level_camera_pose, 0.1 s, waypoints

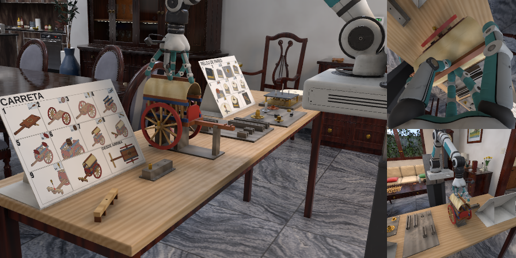R -68 208 1448, -5 100 2, 50 1 87, 12, tips 0 -15 147, 90 -29 145, 8 11 147, -8 11 147, -95 -31 143. Base. Camera 1276, 1 27 96, 100 -3 0
R483552612495600502550501587012t500500500i500500500m500500500r500500500l500500500 B500500500

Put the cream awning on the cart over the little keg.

R483552612496600502550500587022t500495499i509498495m504506499r496505499l494498496
